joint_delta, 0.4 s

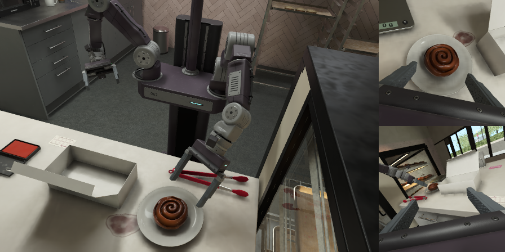R joints 84 35 138 59 88 15, 297 -287 160, 80 59 -9, 57 -80 -17, 110. L joints 11 43 83 52 35 98, 636 181 82, 54 -35 -77, -54 -84 0, 110. Torso joints 660. Camera 1096 258 690, -77 -15 -62, -27 96 9

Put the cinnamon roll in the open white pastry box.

R499501499500500500500 L488523458459501555500
